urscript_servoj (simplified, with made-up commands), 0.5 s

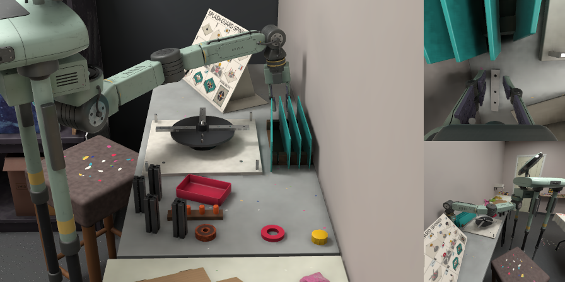R joints -29 91 79 45 -86 -90 110, 939 68 35, 11 -8 -99, -81 57 -14, 35. Torso joints 617. Base. Camera -196 -1456 908, 43 77 -47, 87 -50 -2
servoj([-0.5127, 1.5810, 1.3864, 0.7814, -1.4937, -1.5764, 1.9148])
rq_move(182)
set_torso([0.617])
set_base([0.000, 0.000, 0.0000])

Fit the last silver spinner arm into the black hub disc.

servoj([-0.5182, 1.5604, 1.4174, 0.7932, -1.5030, -1.5412, 1.9175])
set_torso([0.619])
set_base([0.000, 0.000, 0.0002])
